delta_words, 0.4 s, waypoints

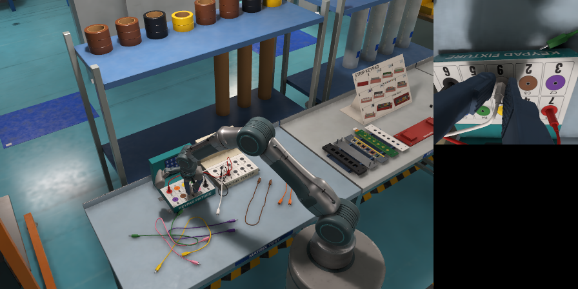R -167 1283 1268, -5 98 20, -98 -1 -21, 16. Base. Camera 1347, -2 63 78, 100 3 0

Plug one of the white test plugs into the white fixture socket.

R up 2 tipnear 7 tipright 2 B500500500
